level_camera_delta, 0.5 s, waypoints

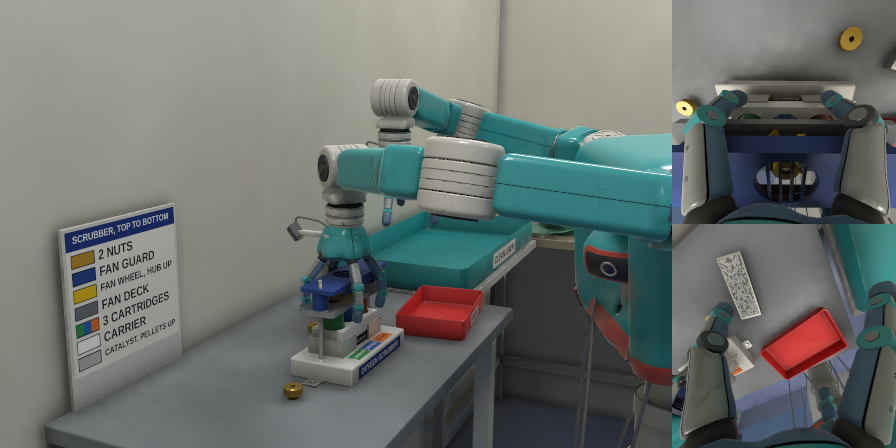R 104 265 1379, 0 100 0, 98 0 -21, 126, tips 0 -73 123, 95 0 109, 0 72 123, -95 0 109. L 11 359 1155, -1 100 0, -32 -1 95, 102, tips 0 57 123, 57 0 123, 0 -58 124, -58 0 124. Base. Camera 1251, 0 20 98, 100 1 0

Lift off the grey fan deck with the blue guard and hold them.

R500500500500500500468t500517500i501500499m500478500r499500499 L500499502500501500487t500494500i493500500m500507500r507500500 B500500500
